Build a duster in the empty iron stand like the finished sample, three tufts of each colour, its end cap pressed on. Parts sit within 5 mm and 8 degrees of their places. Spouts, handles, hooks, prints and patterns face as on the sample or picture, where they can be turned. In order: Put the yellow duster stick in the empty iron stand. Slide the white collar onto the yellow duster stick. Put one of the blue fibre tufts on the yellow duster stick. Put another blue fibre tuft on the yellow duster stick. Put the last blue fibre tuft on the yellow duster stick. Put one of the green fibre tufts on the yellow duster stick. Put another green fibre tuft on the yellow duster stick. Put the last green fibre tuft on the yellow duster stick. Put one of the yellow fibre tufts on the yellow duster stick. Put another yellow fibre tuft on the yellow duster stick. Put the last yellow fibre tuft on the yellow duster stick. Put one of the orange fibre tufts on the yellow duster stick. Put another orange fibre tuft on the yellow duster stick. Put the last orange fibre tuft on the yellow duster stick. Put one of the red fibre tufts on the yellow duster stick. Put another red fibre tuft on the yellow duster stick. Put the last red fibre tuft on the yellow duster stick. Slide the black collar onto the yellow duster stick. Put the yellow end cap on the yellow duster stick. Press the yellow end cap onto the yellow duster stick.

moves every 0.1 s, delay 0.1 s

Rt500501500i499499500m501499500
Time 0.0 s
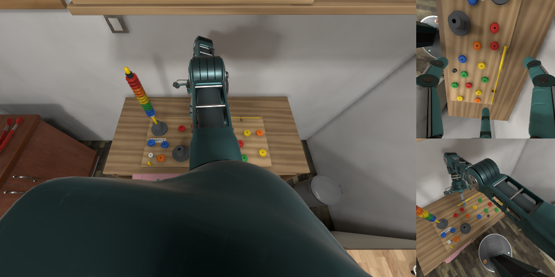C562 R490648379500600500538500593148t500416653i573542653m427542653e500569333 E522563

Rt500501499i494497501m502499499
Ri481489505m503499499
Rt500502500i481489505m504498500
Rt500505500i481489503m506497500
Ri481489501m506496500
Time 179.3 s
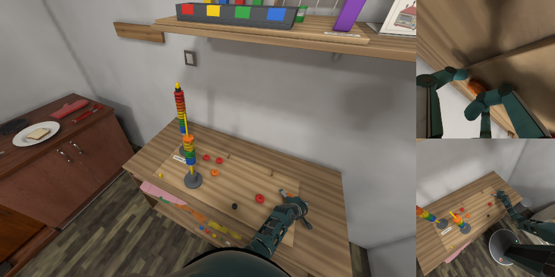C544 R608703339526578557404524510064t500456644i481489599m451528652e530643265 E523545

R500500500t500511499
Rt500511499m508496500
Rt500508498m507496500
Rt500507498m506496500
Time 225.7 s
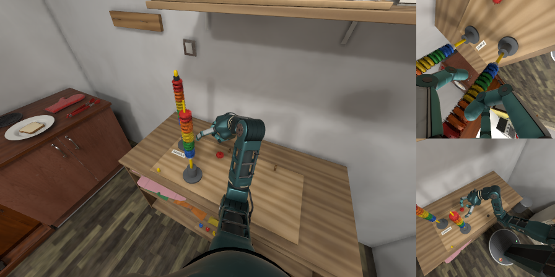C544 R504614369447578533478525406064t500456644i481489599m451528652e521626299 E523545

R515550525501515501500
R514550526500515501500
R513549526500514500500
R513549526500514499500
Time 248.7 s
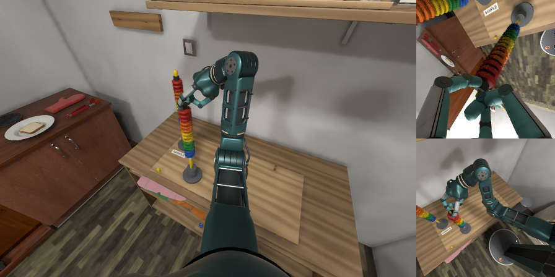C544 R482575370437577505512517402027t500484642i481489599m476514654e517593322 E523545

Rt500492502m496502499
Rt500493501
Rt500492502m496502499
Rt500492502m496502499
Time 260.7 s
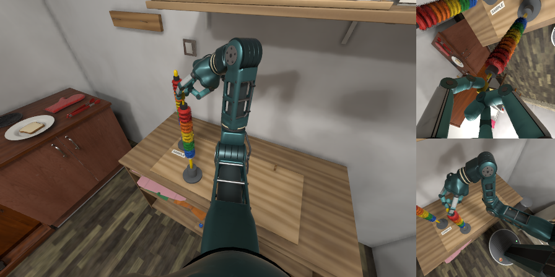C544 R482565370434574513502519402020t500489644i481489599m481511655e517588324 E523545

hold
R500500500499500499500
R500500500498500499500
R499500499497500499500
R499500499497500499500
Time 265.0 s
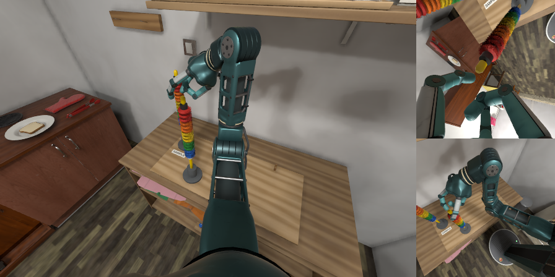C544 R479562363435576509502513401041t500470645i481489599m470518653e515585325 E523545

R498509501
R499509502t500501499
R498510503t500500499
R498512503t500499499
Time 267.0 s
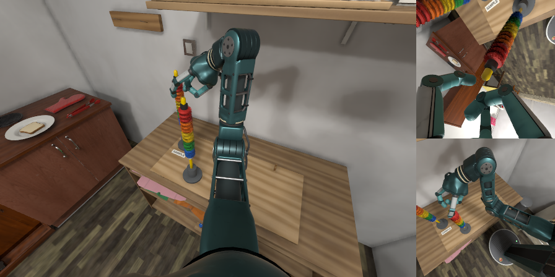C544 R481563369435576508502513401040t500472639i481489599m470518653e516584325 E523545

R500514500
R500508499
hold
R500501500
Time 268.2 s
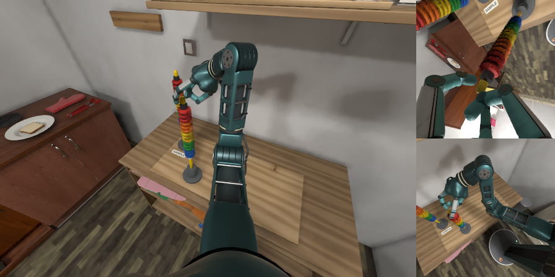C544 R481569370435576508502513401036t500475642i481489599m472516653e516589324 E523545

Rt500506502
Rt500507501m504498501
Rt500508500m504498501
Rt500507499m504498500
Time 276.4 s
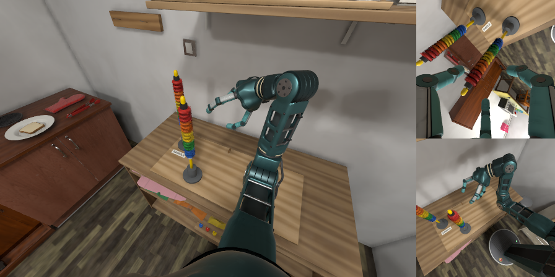C544 R512574361434571524484517403090t500447652i546526652m454527653e539600312 E523545

done
